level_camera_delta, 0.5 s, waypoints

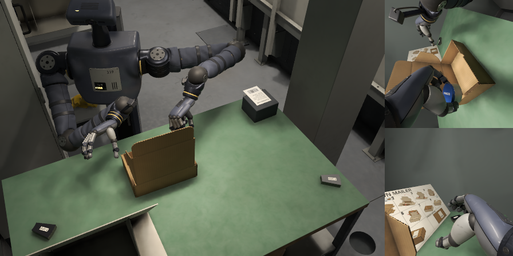R -315 976 829, 13 49 -86, -79 -47 -39, 83, tips 15 -2 124, 21 95 126, 4 96 126, -13 97 122, -27 94 107. L -38 1009 965, 23 87 -44, 89 0 46, 27, tips 15 -17 124, 15 -73 125, 6 -46 62, -10 -42 56, -22 -41 51. Base. Camera 1150, 0 71 70, 100 0 0

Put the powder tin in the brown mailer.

R500500500t500500500i500500500m500500500r500500500l499503498 L364516392499538500485t502474494i503525493m500500500r500500500l500500500 B500500500
